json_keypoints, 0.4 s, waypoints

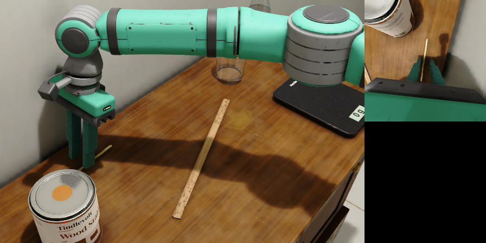R 332 -764 890, 17 1 -99, 6 -100 0, 30. Camera 657 -231 1537, -57 -47 -67, -66 75 3
{"arm": {"points": [311.9, -765.6, 1008.2, 330.9, -739.5, 890.0, 333.7, -789.1, 889.9]}}

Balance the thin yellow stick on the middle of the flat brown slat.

{"arm": {"points": [316.0, -762.2, 990.0, 335.0, -736.0, 871.9, 337.7, -785.6, 871.8]}}
